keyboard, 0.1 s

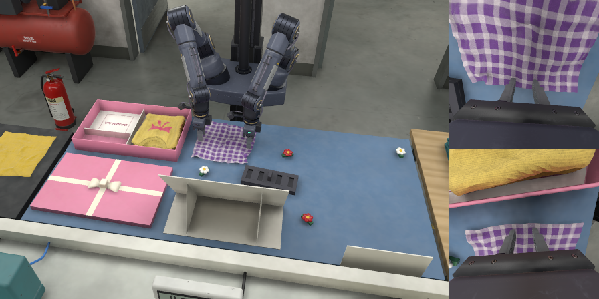R -99 1194 1354, 0 100 0, 21 0 98, 35. L 114 1194 1308, 0 100 0, 21 1 98, 35. Base. Camera 1213, 0 69 73, 100 0 0

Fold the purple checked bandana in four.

R> f1 L> a1 f1
